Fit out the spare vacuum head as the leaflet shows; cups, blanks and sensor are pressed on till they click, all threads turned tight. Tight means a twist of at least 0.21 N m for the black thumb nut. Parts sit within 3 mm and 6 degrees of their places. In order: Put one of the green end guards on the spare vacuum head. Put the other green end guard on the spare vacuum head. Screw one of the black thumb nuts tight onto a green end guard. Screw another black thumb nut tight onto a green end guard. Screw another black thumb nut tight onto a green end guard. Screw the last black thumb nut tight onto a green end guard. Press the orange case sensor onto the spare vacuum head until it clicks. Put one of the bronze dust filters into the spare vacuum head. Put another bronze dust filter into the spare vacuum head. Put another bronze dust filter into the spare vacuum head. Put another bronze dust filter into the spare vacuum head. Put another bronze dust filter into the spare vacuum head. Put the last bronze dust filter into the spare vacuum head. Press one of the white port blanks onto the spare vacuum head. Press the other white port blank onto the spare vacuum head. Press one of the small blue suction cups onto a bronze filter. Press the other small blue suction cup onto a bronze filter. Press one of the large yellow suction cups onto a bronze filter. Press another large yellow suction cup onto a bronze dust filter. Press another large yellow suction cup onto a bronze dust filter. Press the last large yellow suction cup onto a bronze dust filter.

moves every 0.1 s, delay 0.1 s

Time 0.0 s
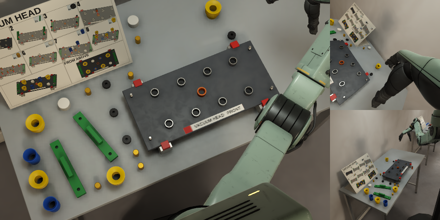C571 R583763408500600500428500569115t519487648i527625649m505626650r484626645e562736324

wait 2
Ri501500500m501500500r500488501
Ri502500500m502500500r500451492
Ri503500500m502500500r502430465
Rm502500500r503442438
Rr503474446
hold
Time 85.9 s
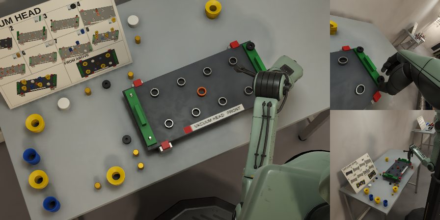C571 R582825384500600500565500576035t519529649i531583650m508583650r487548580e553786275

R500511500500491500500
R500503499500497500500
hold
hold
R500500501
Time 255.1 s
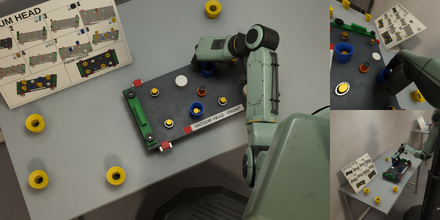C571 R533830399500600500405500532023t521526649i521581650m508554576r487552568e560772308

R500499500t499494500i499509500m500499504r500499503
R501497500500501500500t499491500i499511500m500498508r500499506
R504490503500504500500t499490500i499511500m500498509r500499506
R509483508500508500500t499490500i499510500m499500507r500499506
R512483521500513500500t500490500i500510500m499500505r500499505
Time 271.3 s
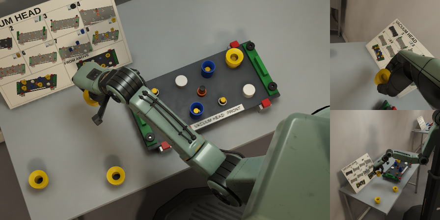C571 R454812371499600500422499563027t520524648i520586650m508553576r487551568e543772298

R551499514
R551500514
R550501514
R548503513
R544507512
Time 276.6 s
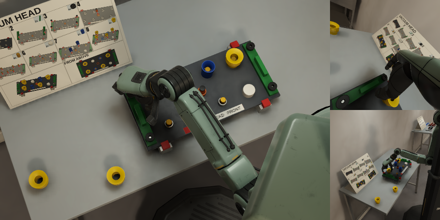C571 R473818366501600501412500548050t519509649i519603650m508553589r487549579e554774289

R461501468499490501500
R460501467499490501500
R460500468499490501500
R461500468499490501500
R461500468499490501500
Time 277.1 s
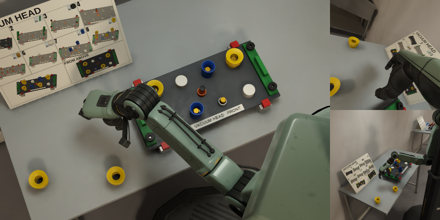C571 R451818348500600500405500530050t519509649i519603650m508553589r487549579e548774292

R461500468499490501500
R460500469500490501500
R460501468500490501500
R461503468499490500500
R461504469499490500500
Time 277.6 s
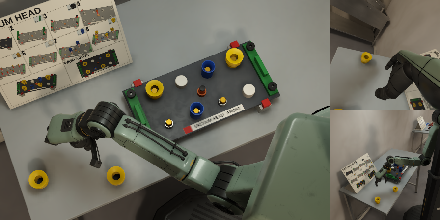C571 R429819331500600500401500511050t519509649i519603650m508553589r487549579e535771295

R461507469500490501500
R463511470500491501500
R469517475499491501500
R476521481499492501500
R487521489500495501500
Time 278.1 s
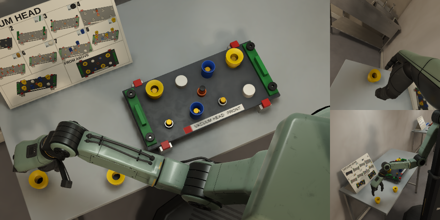C571 R409825315501600500400501493050t519509649i519603650m508553589r487549579e520766296

R495517495500497501500
R499509499
R500502501
hold
hold
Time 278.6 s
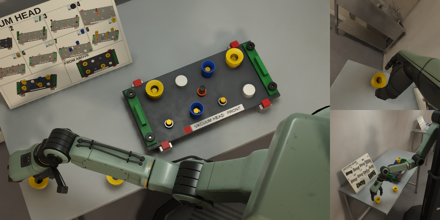C571 R407831313500600500401500489050t519509649i519603650m508553589r487549579e518765296

R500505500t500502500i500497500
R500510500t500505500i500494500
R500513500t500505500
R500513500500500501500t500505500i500495500
R501512500t500505500i500495500
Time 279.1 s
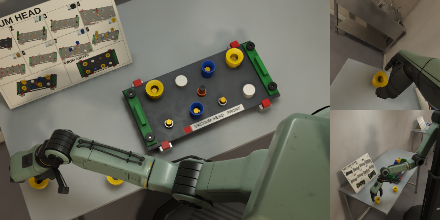C571 R406835313500600500401500490042t519513649i519597650m508553589r487549579e517765297

R501511500t500504500i500495500
R500508500t500504500i500495500
R500505500t500504500i500495500
R500502500t500504500i500495500
Rt500504500i500496500
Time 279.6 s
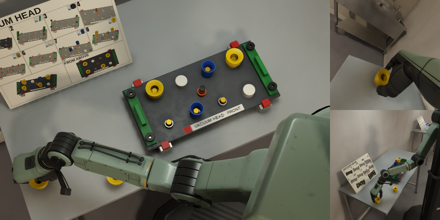C571 R406840313500600500401500490032t519520649i520590650m508553589r487549579e517765297

Rt500504500i500496500
hold
Rt502514498i502486498m500500497r500500497
Rt502524495i503476494m500500496r500500496
Rt502527494i504473493m500500496
Rt502529493i504471492m500500496r500500497
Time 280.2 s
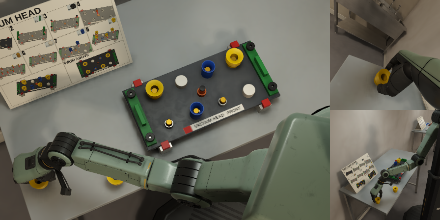C571 R407840313500600500401500490027t520523649i519586650m508553586r487549576e517765297

Rm500500496r500500497
Rm500500496r500500497
R500498500m500500496r500501497
R501488500m500500496r500501497
R504477502
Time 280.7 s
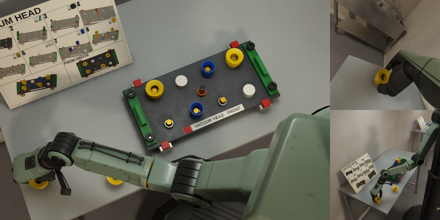C571 R407838313499600500401499490027t520523649i519586650m508553579r487550571e518765297

R512469505m500501497r500501497
R520465509
R530467514
R538471518r500501499
R542478519
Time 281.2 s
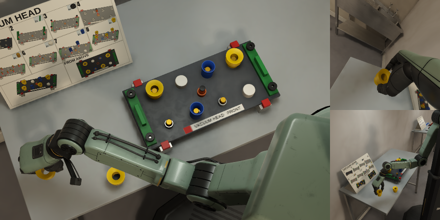C571 R420820319499600500401499490027t520523649i519586650m508554576r487551568e530770296

R544483520
R546487521
R546490521
R547493521
R547495521
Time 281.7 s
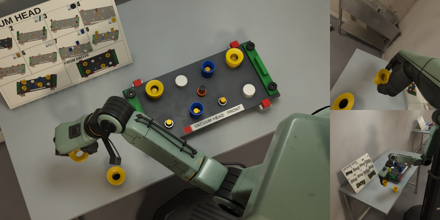C571 R445813330498600500401498490027t520523649i519586650m508554576r487551568e546773292

R547497522
R547497522
R547498522
R547500522
R548501521
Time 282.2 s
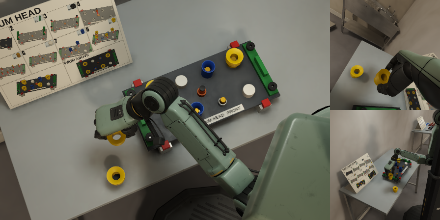C571 R471812341498600500401498490027t520523649i519586650m508554576r487551568e556774287

R548501521
R547501522
R546503521
R542507519
R535510516
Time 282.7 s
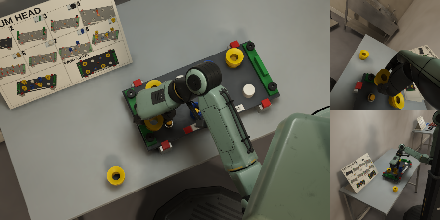C571 R496813352498600500401498490027t520523649i519586650m508554576r487551568e559774283

R522513511
R511514506
R504509503
hold
hold
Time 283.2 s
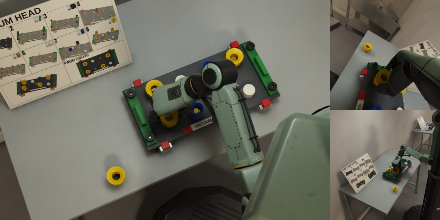C571 R502818355499600500401499490027t520523649i519586650m508554576r487551568e559774283

hold
R500502500
R500504500
R500506500
R500507500
R500508500
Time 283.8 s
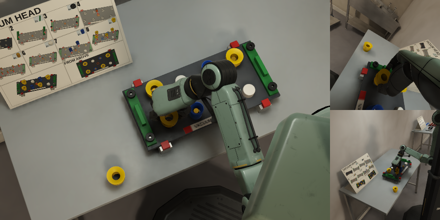C571 R502820355500600500401500490027t520523649i519586650m508554576r487551568e559774283

R500508500
R500507500
R500507500t501529493
R500508500
R500508500
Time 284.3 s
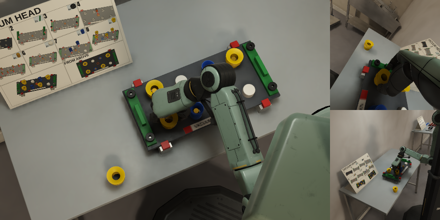C571 R502824355500600500401500490027t519523649i519586650m508554576r487551568e559774282

R500510500
R500511500
R500511500
R500514500
hold
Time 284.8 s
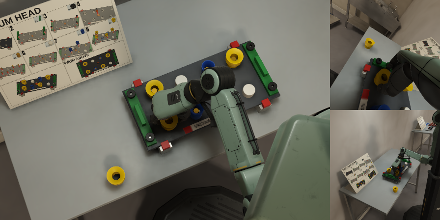C571 R503827355499600501401499490027t519523649i520585650m508554576r487551568e559774282

hold
R500506501
R500501501
R500499501
R500497501
